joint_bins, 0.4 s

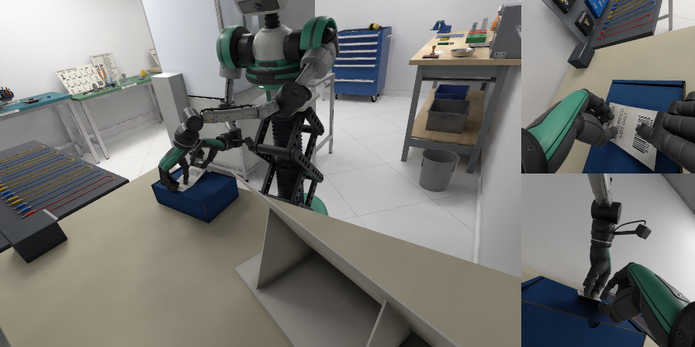R joints 15 12 -47 97 -78 -53 97, 554 -28 912, 86 0 -51, 50 -17 85, 12, tips 15 26 124, 16 63 125, 6 44 68, -10 41 60, -22 40 55. L joints 65 0 -43 48 45 -67 -15, 639 -22 892, -6 6 -100, -70 71 8, 14, tips 15 -31 124, 21 -59 124, 4 -61 124, -12 -63 121, -27 -65 109. Torso joints 282. Base. Camera 1079 641 1333, -68 -52 -51, -55 83 -11

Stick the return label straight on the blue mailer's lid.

125 129 128 131 127 127 127 40 128 128 128 127 129 128 128 127 131 128 128 131 128 127 131 129 127 128 125 128 129 127 75 128 128 128 128 126 128 127 127 128 128 128 128 128 128 128 128 128 128 128
